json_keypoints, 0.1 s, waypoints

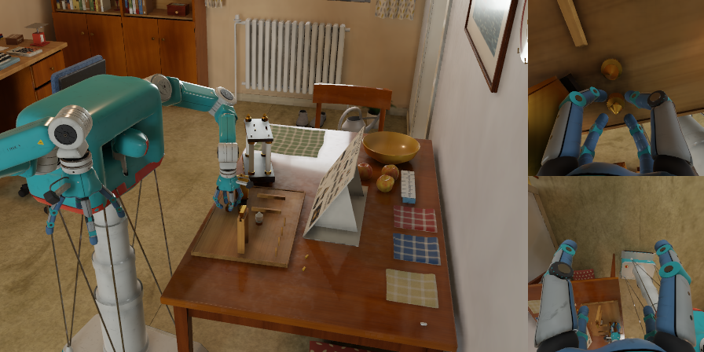R 360 -483 1209, -1 0 -100, -76 65 1, 126, tips 0 -73 123, 72 0 123, 0 72 123, -72 0 123. L 295 309 786, -1 0 -100, 68 -74 0, 37, tips 0 25 123, 26 0 123, 0 -25 123, -26 0 123. Base. Camera 1064 -1227 1847, -33 81 -48, 92 39 2
{"right": {"points": [360.6, -482.8, 1328.9, 415.4, -529.8, 1208.4, 304.0, -435.3, 1209.4], "thumb": [0.0, -72.6, 123.2], "index": [72.4, 0.0, 123.3], "middle": [0.0, 72.4, 123.3], "ring": [-72.4, 0.0, 123.3]}, "left": {"points": [296.8, 309.5, 906.3, 314.8, 287.9, 786.2, 276.2, 330.1, 786.4], "thumb": [0.0, 25.4, 122.8], "index": [25.6, 0.0, 123.0], "middle": [0.0, -25.2, 123.0], "ring": [-25.8, 0.0, 122.8]}, "base": [0.0, 0.0, 0.000]}

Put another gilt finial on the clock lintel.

{"right": {"points": [361.0, -483.0, 1329.2, 415.8, -530.0, 1208.6, 304.4, -435.5, 1209.7]}, "left": {"points": [296.7, 308.6, 895.3, 314.3, 289.2, 775.2, 278.3, 328.6, 775.4], "thumb": [0.0, 22.4, 122.8], "index": [21.5, 0.0, 123.0], "middle": [0.0, -21.2, 123.0], "ring": [-22.7, 0.0, 122.8]}, "base": [0.1, 0.0, 0.001]}
